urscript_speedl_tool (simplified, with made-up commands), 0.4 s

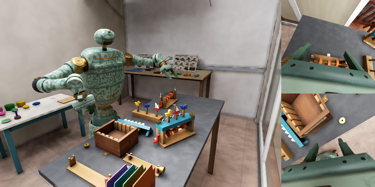R -286 386 784, 27 96 -8, -80 18 -57, 65. L 257 283 1274, 57 71 -42, -57 -2 -82, 110. Base. Camera 503, -1 31 95, 100 4 0

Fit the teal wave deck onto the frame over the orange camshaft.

right: speedl(in_tool([-0.030, -0.107, 0.047, 0.46, 0.48, 0.01]), a=5)
right: rq_move(132)
left: speedl(in_tool([0.000, 0.000, 0.000, 0.00, 0.00, 0.00]), a=5)
left: rq_move(0)
set_base([0.000, 0.000, 0.000])
